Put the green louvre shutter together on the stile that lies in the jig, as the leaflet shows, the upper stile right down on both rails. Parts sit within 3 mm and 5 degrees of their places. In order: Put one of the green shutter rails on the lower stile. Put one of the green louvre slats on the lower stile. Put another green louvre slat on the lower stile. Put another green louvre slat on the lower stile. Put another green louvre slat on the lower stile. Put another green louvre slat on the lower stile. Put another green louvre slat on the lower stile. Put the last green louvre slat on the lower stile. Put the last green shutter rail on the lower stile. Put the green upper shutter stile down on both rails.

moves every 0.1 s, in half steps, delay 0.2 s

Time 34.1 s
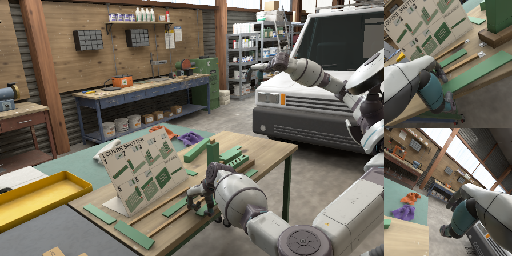C517 R592568700474587543454450574057t522519653i529596655m506597655e723584656 L496670505499600501580502440018t525471634i527419636m509446588e556621379

L509440512e488474509
L513438517i502513494m500500496e485472514
L517436523
L520436528m500499497
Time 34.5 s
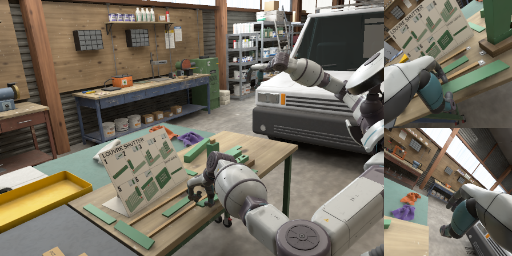C517 R592568700474587543454450574057t522519653i529596655m506597655e723584656 L498659507498600501580502440017t525470635i526419637m509446583e553616381

L520434528
L517430525
L514428520m500499498e482466521
L511424517
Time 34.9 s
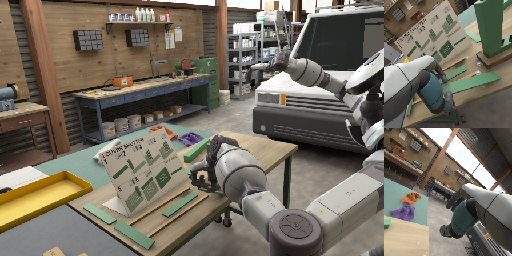C517 R592568700474587543454450574057t522519653i529596655m506597655e723584656 L502645513499600501580502440018t525470635i526419636m509445580e550612386

L509422512
L507424511
L505432510
L504448508
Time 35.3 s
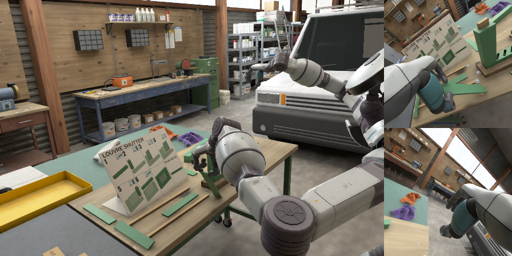C517 R592568700474587543454450574057t522519653i529596655m506597655e723585656 L504628516499600501580502440018t525470635i526419636m509444578e546605391

L503466503
L502482501
hold
hold
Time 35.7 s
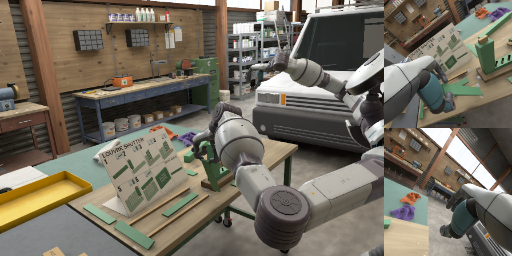C517 R592568700474587543454450574057t522519653i529596655m506597655e723585656 L505618517499600501580502440018t525470635i526419637m509444578e545602393

hold
L510498508497504501500t499487493i503517492
L524496515497508503500
L544490526494514504500e491486518
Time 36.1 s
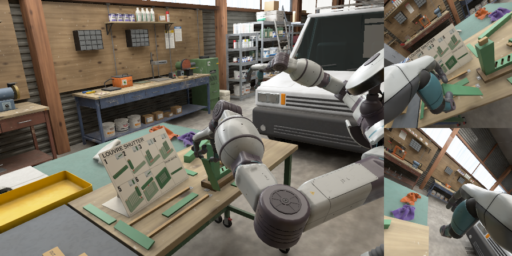C517 R592568700474587543454450574057t522519653i529596655m506597655e723585656 L506618518499600501580502439018t525470635i526419637m509444578e545602393

L562486535491520507500e487480530
L576482548488524511500e481478546
L584482557486528510500e477478560
L581478565485532512500e475474570
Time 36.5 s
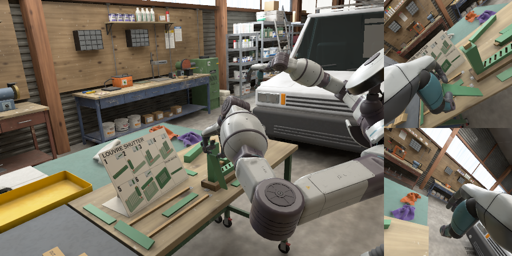C517 R592568700474587543454450574057t522519653i529596655m506597655e723584656 L518615525492600495570502429018t524470635i526419637m509444578e542598400

L575478571487534512500e477474579
L562478577489534513500e478474579
L551480579489532513500e481476589
L538478585490532516500e485474590
